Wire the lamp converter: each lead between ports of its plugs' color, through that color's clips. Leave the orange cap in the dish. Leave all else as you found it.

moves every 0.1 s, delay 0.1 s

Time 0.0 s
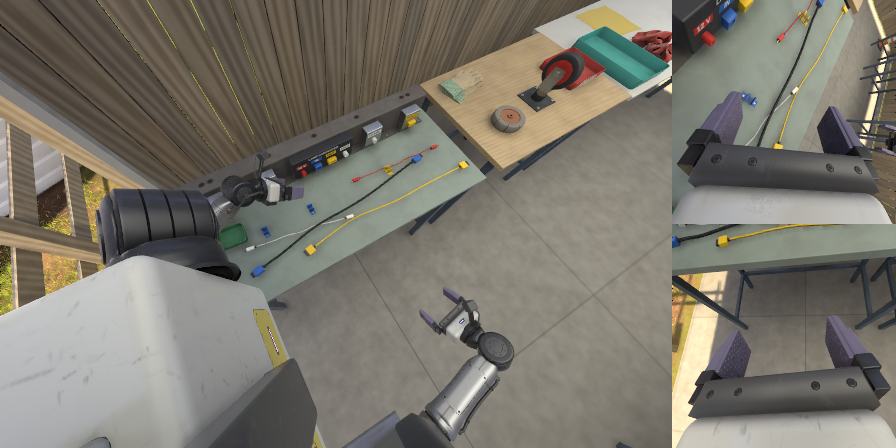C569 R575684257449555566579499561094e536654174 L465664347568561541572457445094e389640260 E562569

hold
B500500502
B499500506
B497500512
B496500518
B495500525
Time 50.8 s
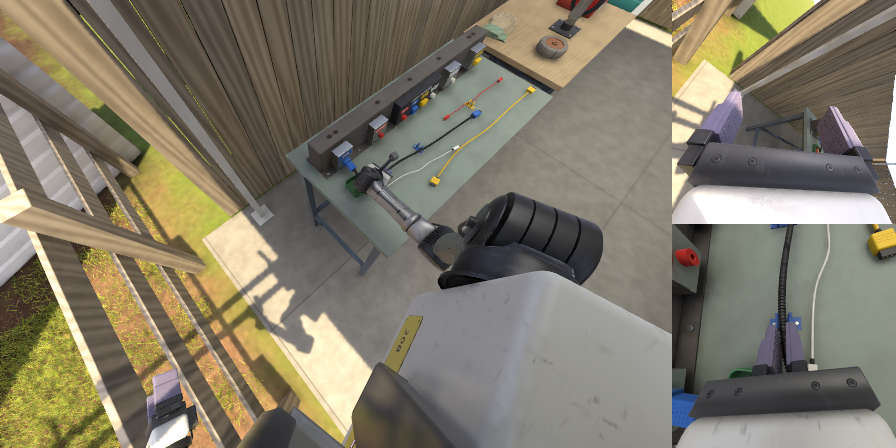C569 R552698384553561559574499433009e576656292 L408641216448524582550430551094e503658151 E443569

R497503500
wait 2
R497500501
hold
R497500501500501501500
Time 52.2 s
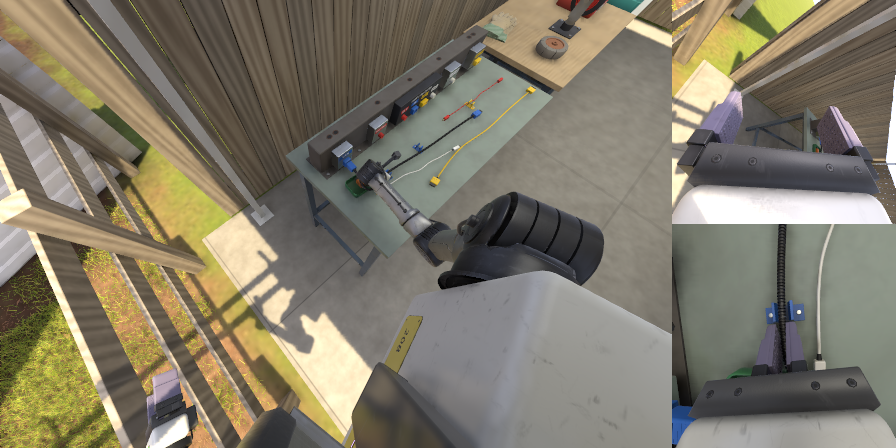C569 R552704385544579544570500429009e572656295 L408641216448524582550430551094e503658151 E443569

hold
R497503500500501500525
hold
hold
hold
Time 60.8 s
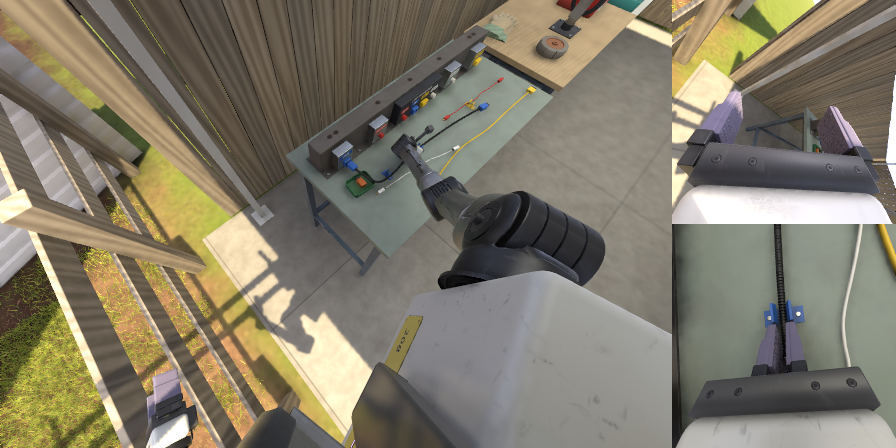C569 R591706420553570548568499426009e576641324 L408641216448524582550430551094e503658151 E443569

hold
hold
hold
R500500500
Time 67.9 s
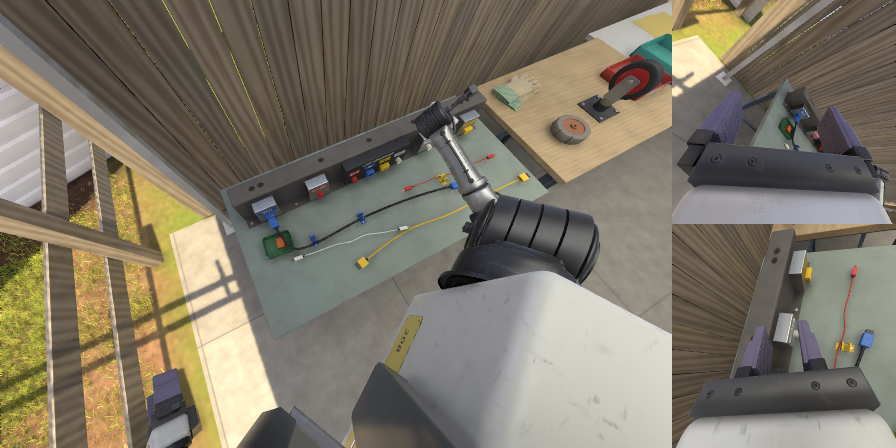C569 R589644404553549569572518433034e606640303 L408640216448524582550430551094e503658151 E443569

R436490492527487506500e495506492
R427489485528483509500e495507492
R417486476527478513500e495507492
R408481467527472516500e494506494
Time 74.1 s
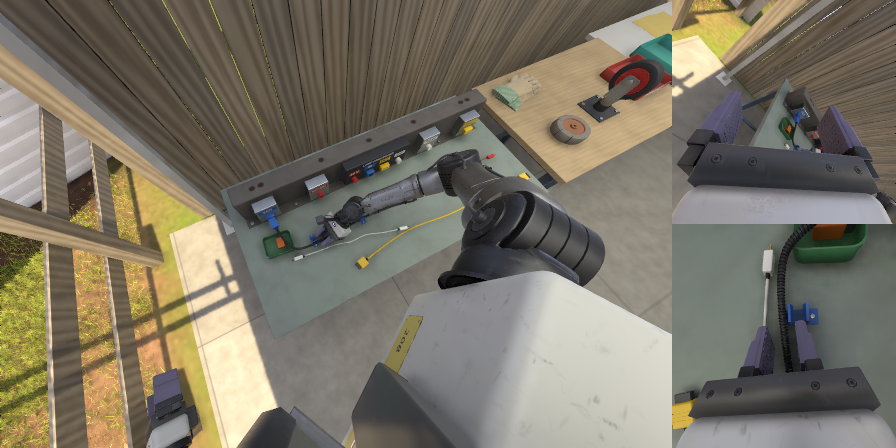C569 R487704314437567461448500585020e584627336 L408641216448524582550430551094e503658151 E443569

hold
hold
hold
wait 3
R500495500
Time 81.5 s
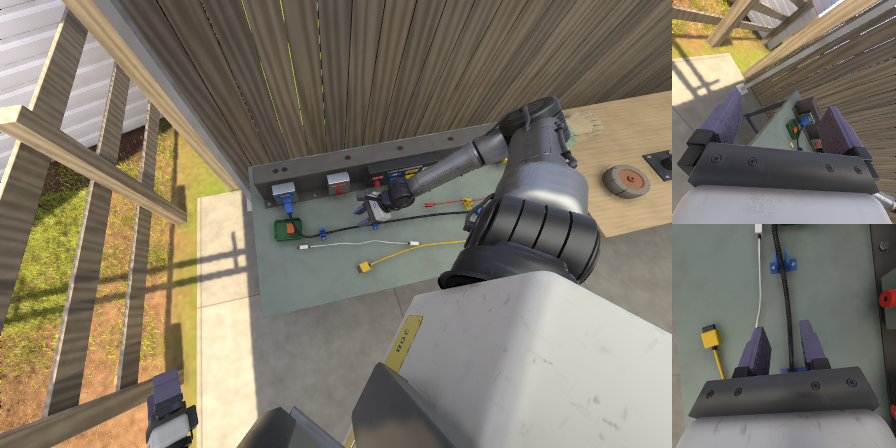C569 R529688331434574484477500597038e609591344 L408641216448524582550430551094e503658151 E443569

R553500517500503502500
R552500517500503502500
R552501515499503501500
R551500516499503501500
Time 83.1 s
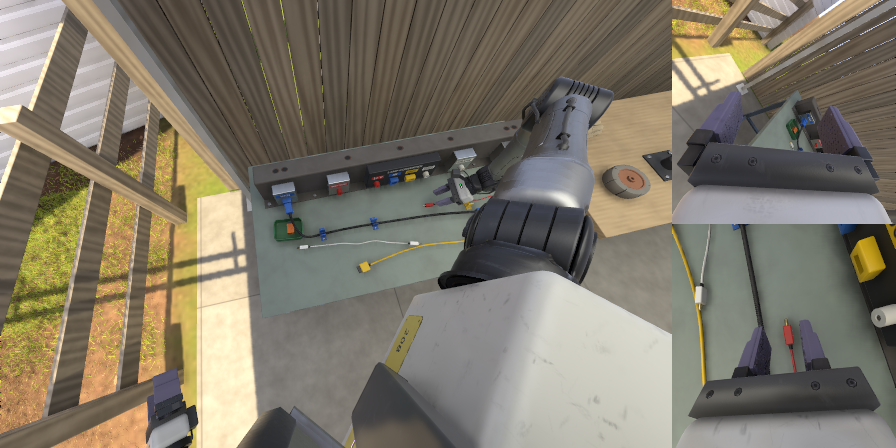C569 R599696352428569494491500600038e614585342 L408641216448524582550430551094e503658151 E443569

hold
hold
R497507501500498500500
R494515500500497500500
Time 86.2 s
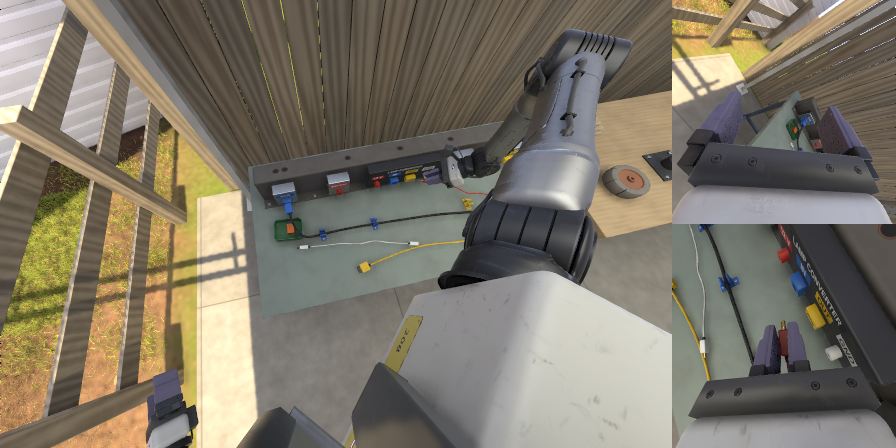C569 R581677366424564511515500599013e605567351 L408641216448524582550430551094e503658151 E443569

R459493513502518508500
R458495507503518508500
R458496501503518509500
R459496497503517509500
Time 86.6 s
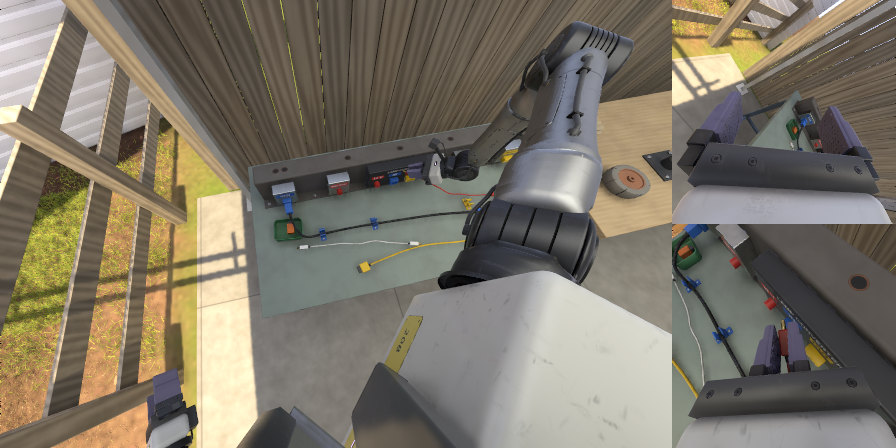C569 R564674370423554533540500592013e605568350 L408641216448524582550430551094e503658151 E443569

R461496493504517508500
R461496490505518508500
R462496488505518507500
R462496486505518506500
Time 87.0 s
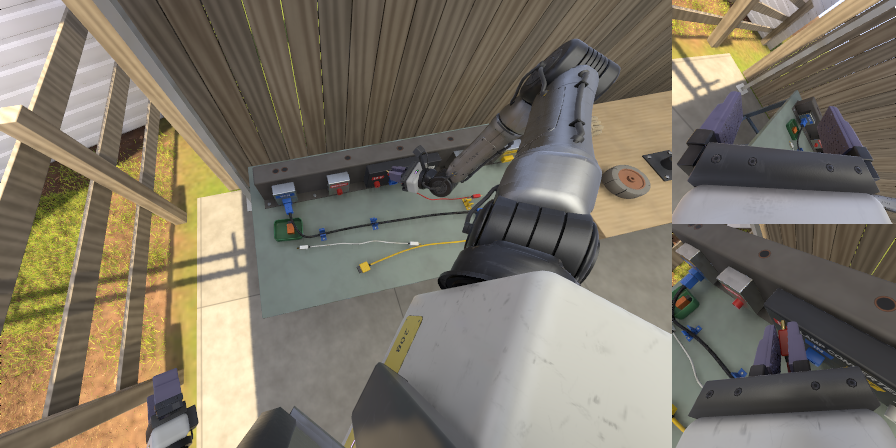C569 R545673366430542558564500577013e607576348 L408641216448524582550430551094e503658151 E443569

R462496484505518505500
R462497482505519505500e507549483
R463498481503519503500e504554480
R465500480501518501500
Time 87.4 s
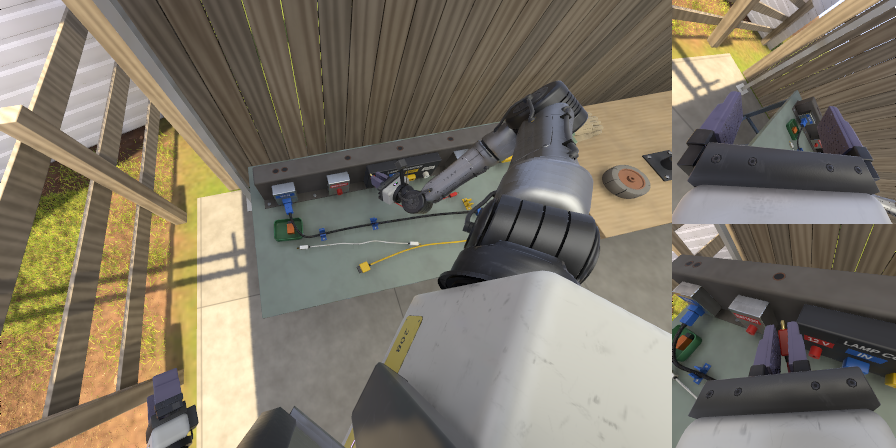C569 R530671358447535577582500557013e610595342 L408641216448524582550430552094e503657151 E443569

R466501480497517499500
R470504481493515497500
R476508485490513495500
R480513488487510494500
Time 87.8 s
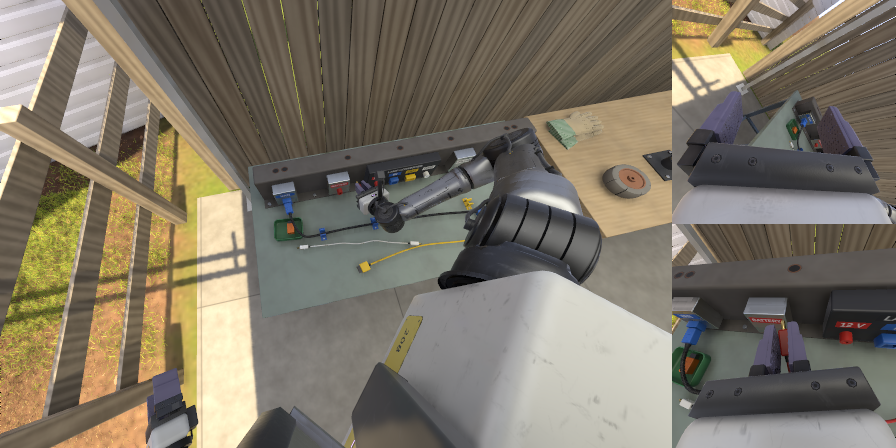C569 R518674351466546582592501538013e605614335 L408640216448524582550430551094e503658151 E443569

R482522489484509493500
R482530489484509494500
R482536492486509495500
R483538497489508497500
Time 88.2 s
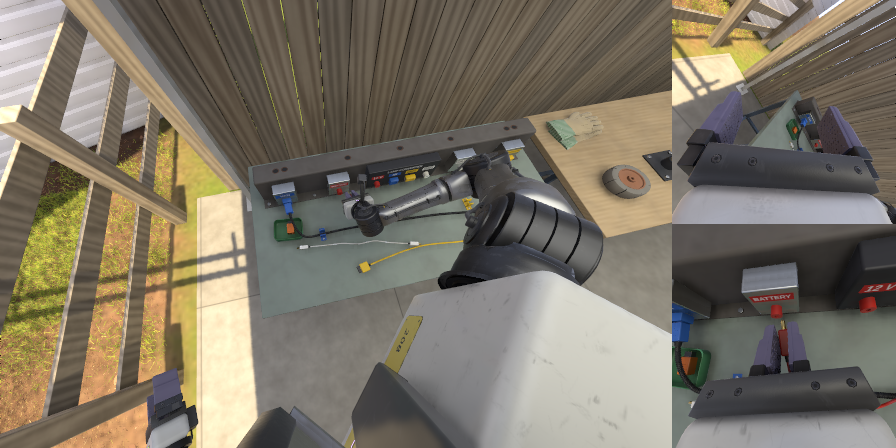C569 R511687348480564574597500526013e596627330 L408640216448524582550430552094e503658151 E443569

R487531505493506498500
R490521511496504499500
R494511512
R497504510
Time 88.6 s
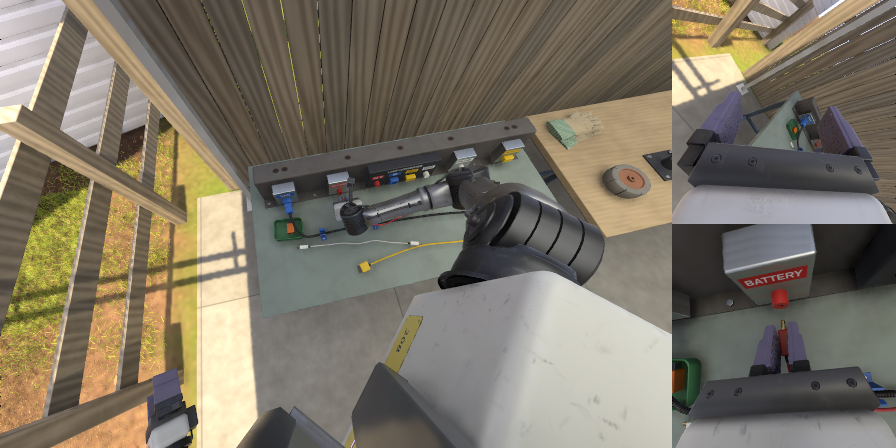C569 R507694351484568571598500521013e590633328 L408640216448524582550430551094e503658151 E443569

R499500506
hold
hold
hold
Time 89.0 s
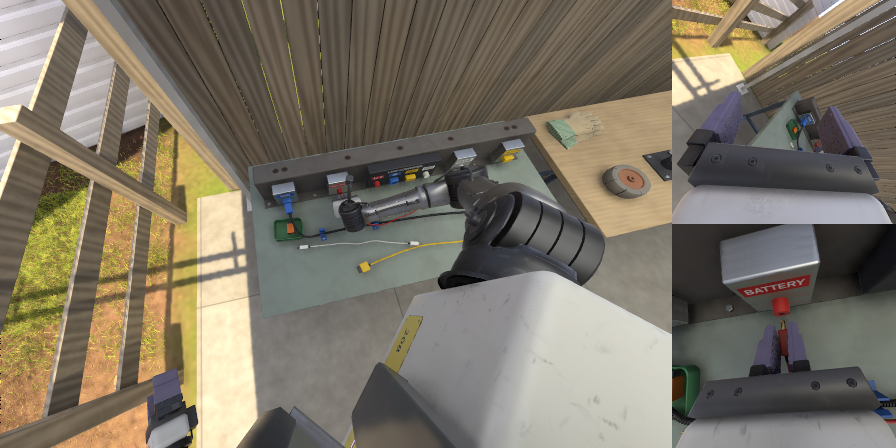C569 R507694353484568571598500521013e589632329 L408640216448524582550430551094e503658151 E443569

R499501503499501500500
R499501507498502500500
R498501510
R498500512
R497500513
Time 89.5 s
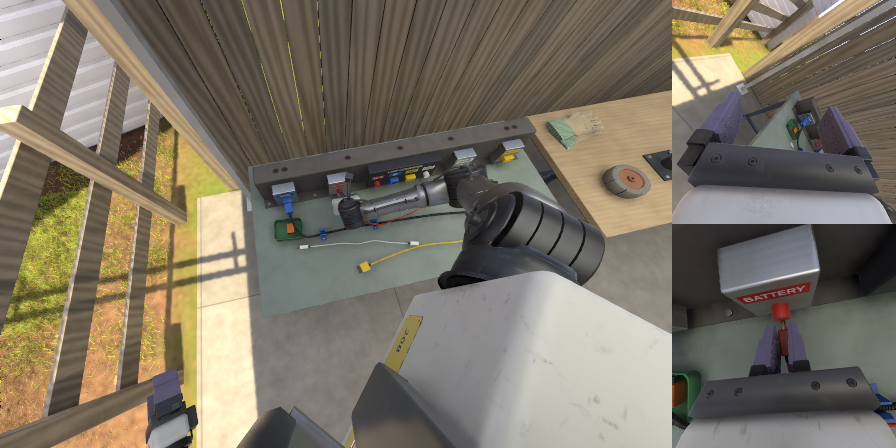C569 R506695355485570570598501520013e588632329 L408640216448524582550430551094e503658151 E443569

R497499517
R497499520
R496500523
R497499521
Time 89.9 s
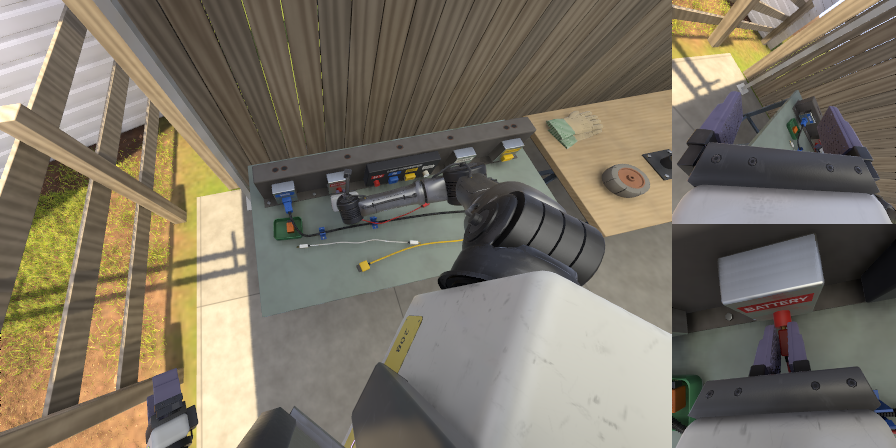C569 R505695358485571569598501520013e588631331 L408640216448524582550430552094e503658151 E443569

R497499519
R498499514503501500500
R499499508
R500499502
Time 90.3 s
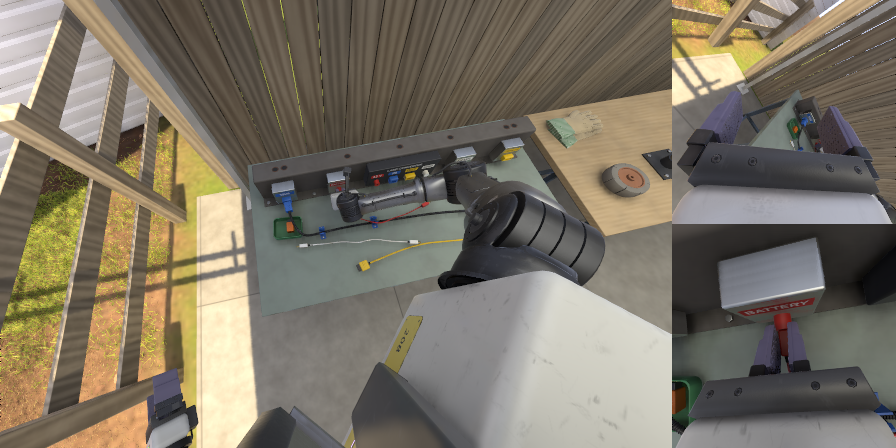C569 R505695358486571569598500520013e588631331 L408640216448524582550430552094e503658151 E443569

R501499498
R502499497
hold
hold
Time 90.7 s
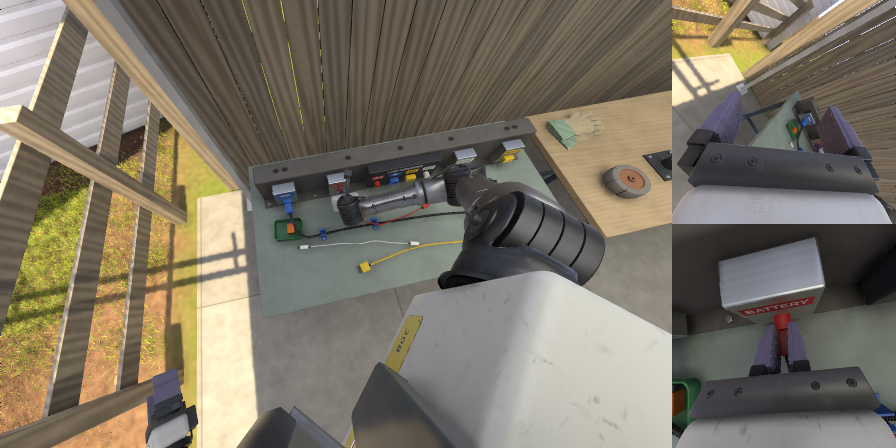C569 R506695358485570570598500520013e588632330 L408640216448524582550430551094e503658151 E443569

R501499498500500500521
hold
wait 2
R501499499
hold
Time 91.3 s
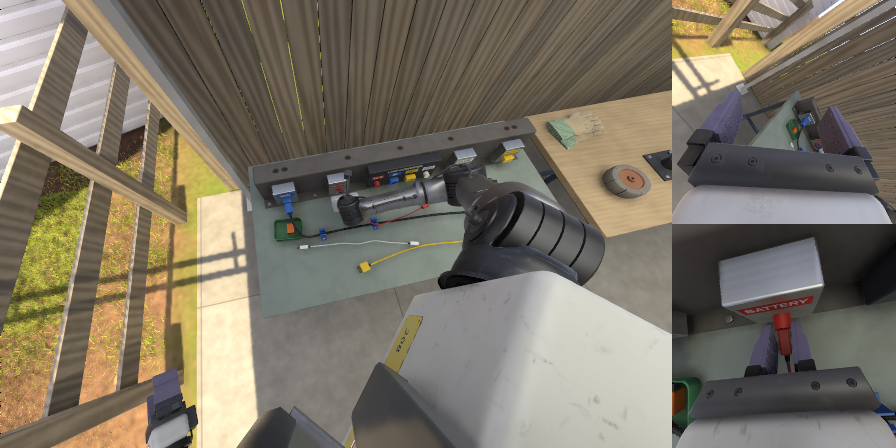C569 R506695357485570570598501520029e588632330 L408640216448524582550430551094e503658151 E443569

hold
hold
R501494498
R501487497
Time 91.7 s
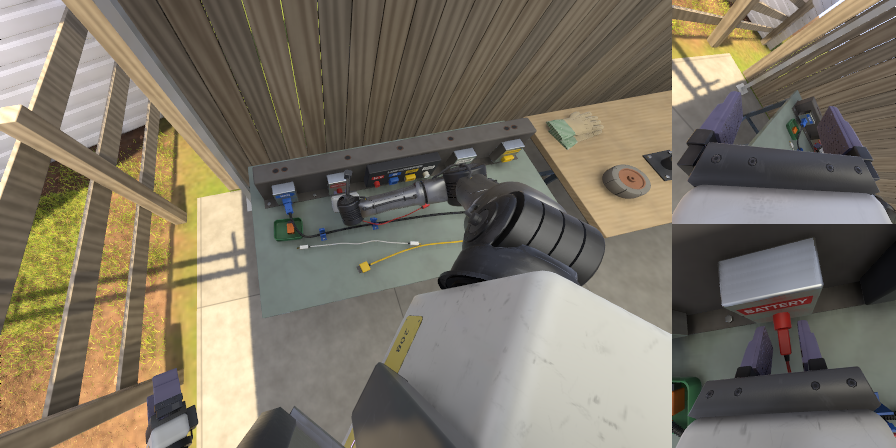C569 R506693357485570570598501520034e588631330 L408640216448524582550430551094e503658151 E443569

R501481496
R501479495
R501479493
R502481493
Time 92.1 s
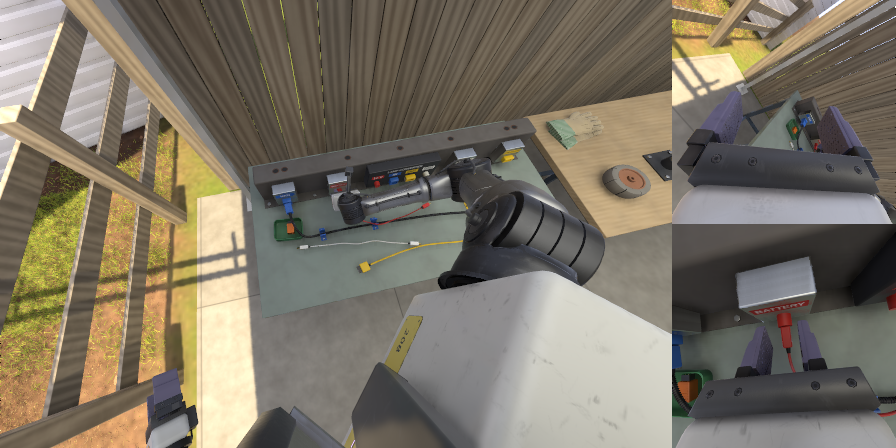C569 R506686355485570570598501520034e590628332 L408640216448524582550430551094e503658151 E443569

R501489496
R500496499
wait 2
B501501499
B504504489
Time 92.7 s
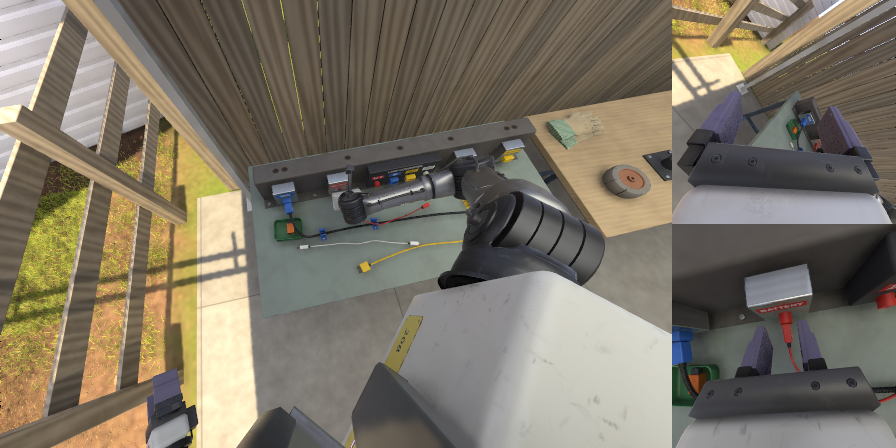C569 R507683354485570570598500520034e591627333 L408640216448524582550430551094e503658151 E443569

B510510473
B516516455
B520522442
B521525437
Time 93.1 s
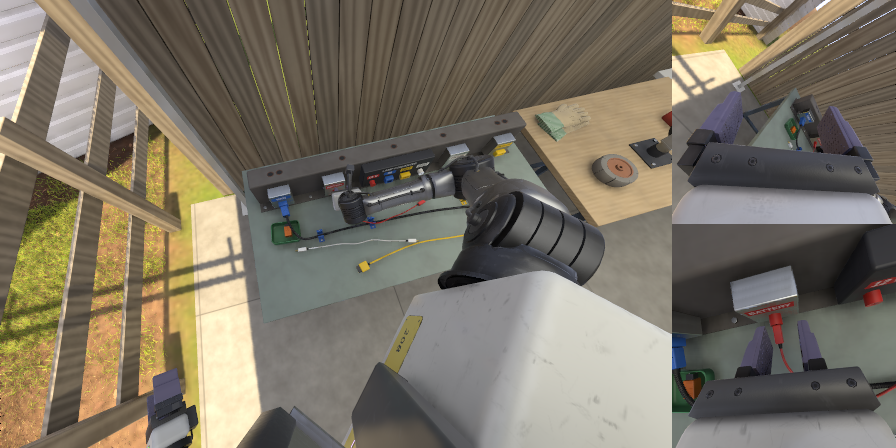C569 R507683354485570570598500520034e592627331 L408640216448524582550430551094e500658151 E443569

B519524441
B514520452
B508513469
hold
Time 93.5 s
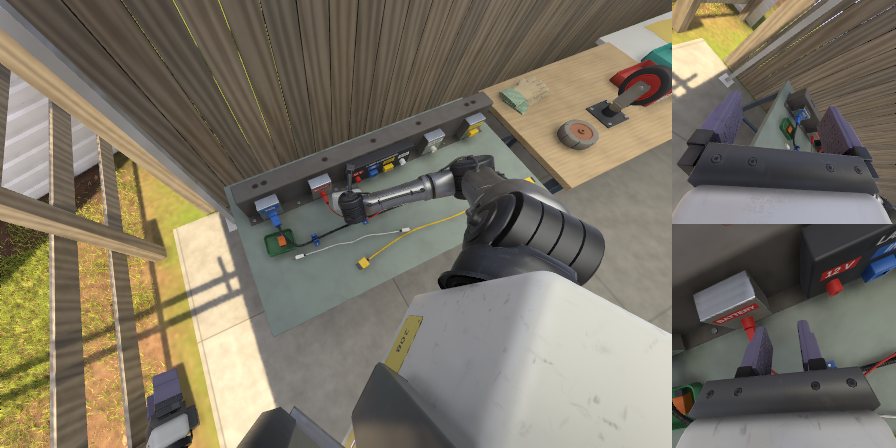C569 R506683354485570570598501520034e591627332 L408640216448524582550430551094e502658151 E443569

hold
hold
hold
hold
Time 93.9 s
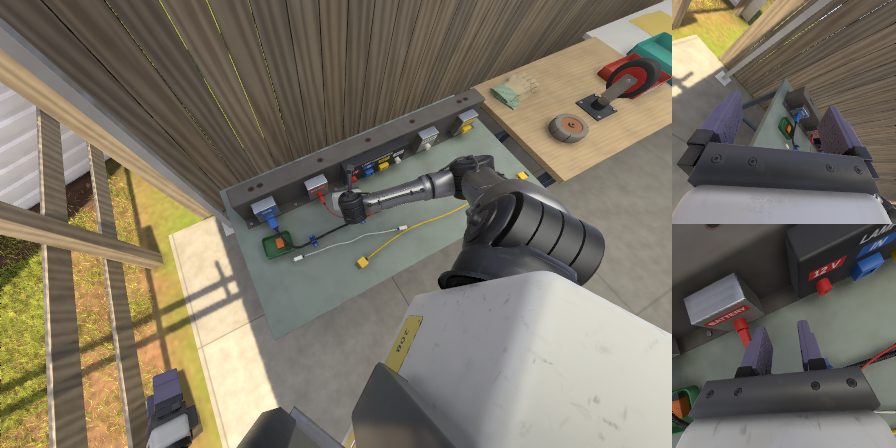C569 R507683354485570570598500520034e591627333 L408640216448524582550430551094e503658151 E443569

hold
hold
R513502503500506500500
R526504507500512500504
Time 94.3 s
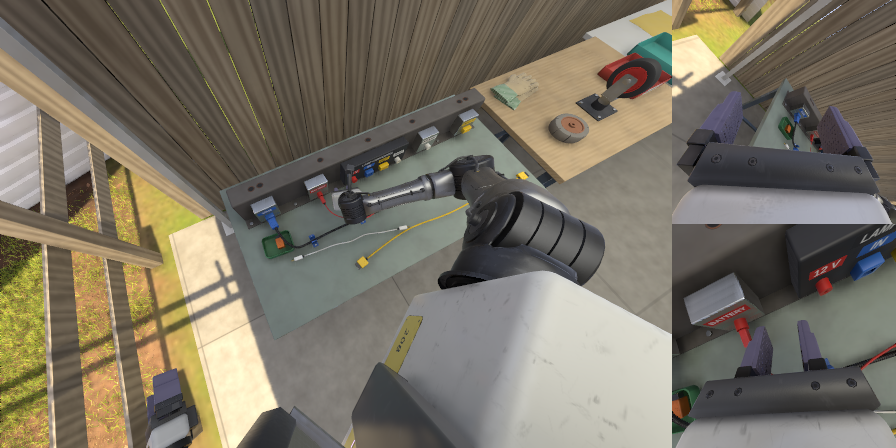C569 R508683354487570571599501517034e591627333 L408640216448524582550430551094e503658151 E443569

R537506510500516500500
R541506511500518500500
R544507511500519500500
R545507511500520500500
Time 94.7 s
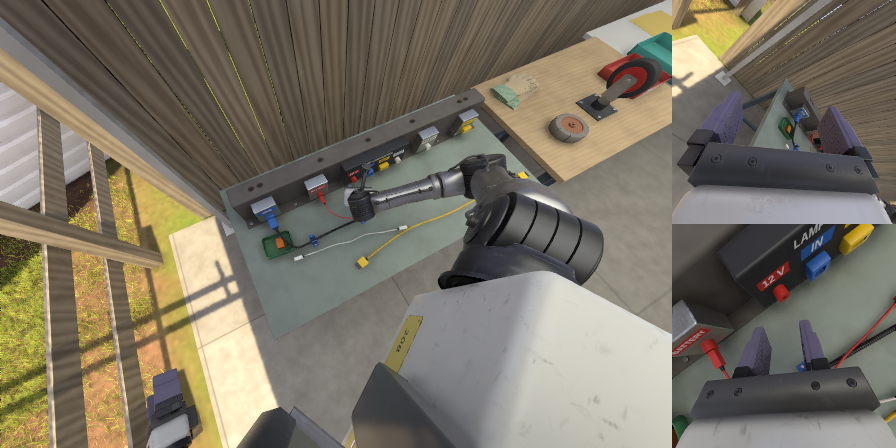C569 R527686359507570571599501489038e598624332 L408640216448524582550430551094e503658151 E443569

R544506511500520500500
R543505510500520500500
R543503510500520500500
R543502510500519499500
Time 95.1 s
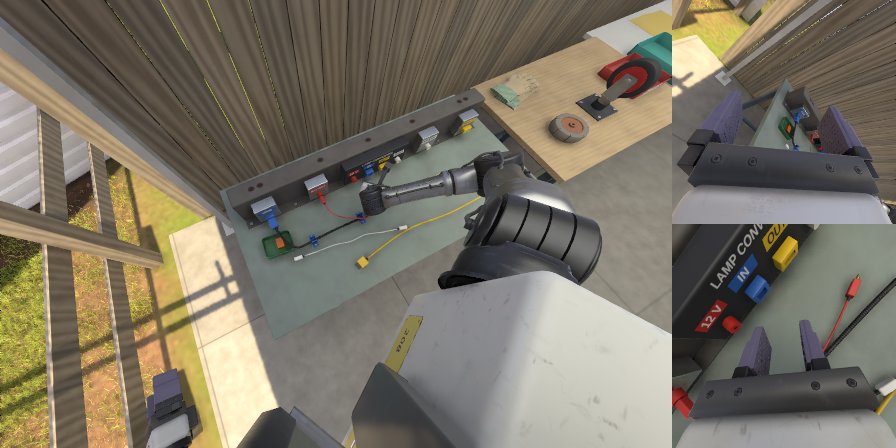C569 R543688363525570567593501464038e605620331 L408640216448524582550430551094e503658151 E443569

R543502510500519499500
R543503510500519500500
R543506509500520500500
R541510508500519500500
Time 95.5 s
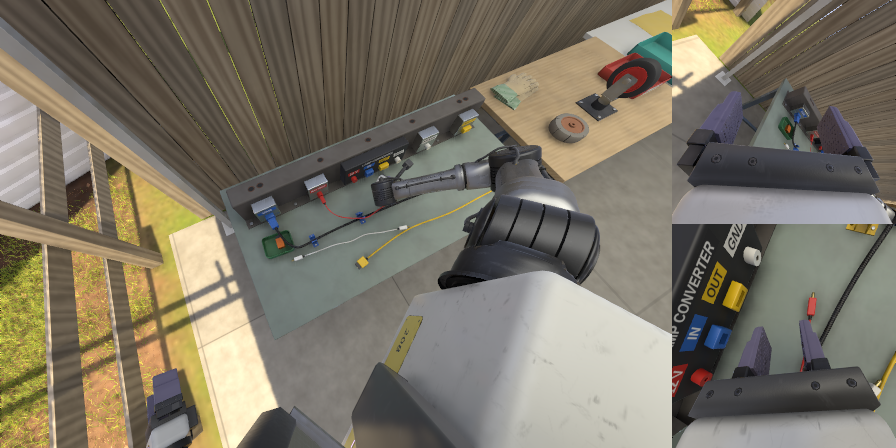C569 R563690367545570556578501437038e610615330 L408640216448524582550430551094e503658151 E443569

R532513507500515500500
R523514505500510500500
R512513502500506500500
R505510500
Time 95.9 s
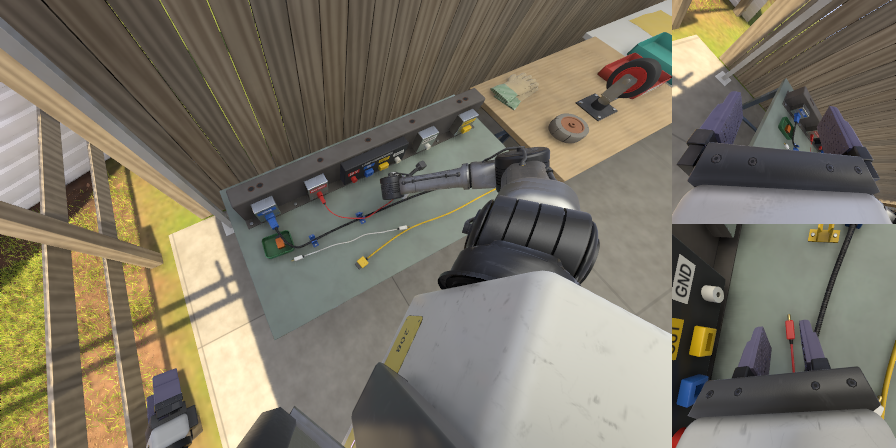C569 R571695369552570550569501427038e612615328 L408640216448524582550430551094e503658151 E443569

R501505500
hold
hold
hold
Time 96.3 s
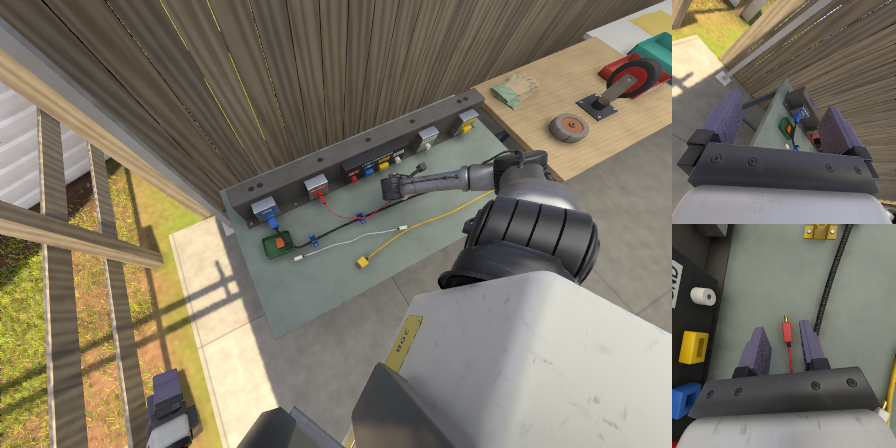C569 R572696369552570550569501427038e612616328 L408640216448524582550430551094e503658151 E443569

R502507503499501499500
R506514505
R507519506500501499500
R507519505500501499500
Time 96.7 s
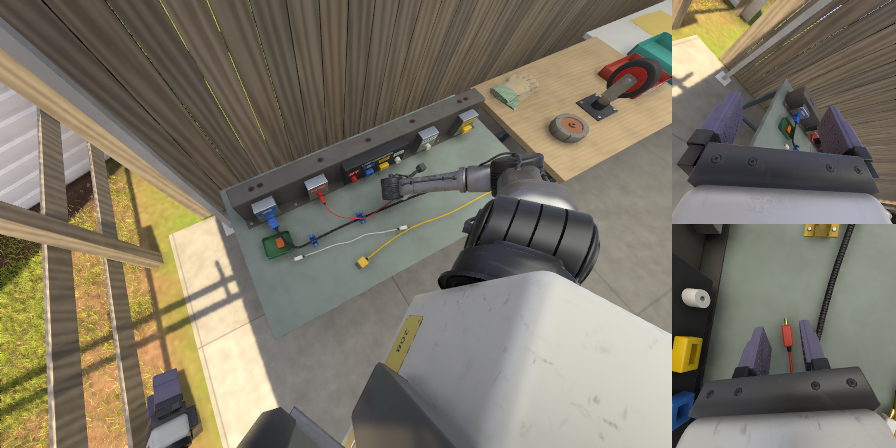C569 R574701371553569549568500427038e610619327 L408640216448524582550430551094e503658151 E443569

R504517504
R502513502
R501507501
hold
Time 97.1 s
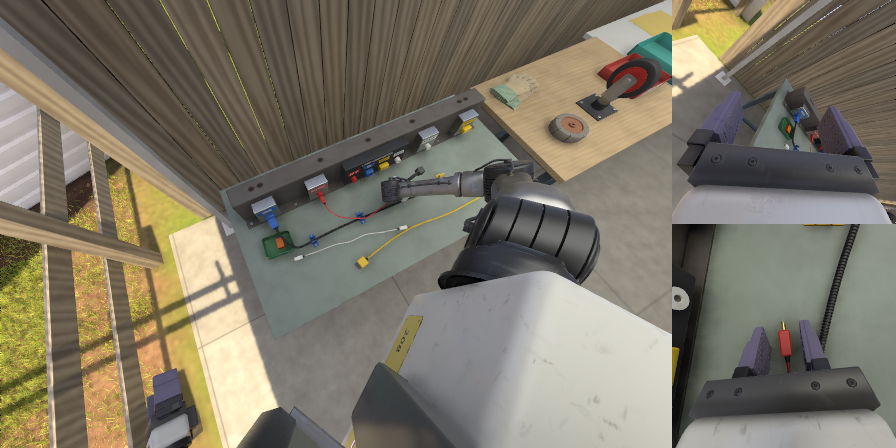C569 R575706372554569548567499426038e608622325 L408640216448524582550430551094e503658151 E443569

hold
R500500500501500500462
hold
hold
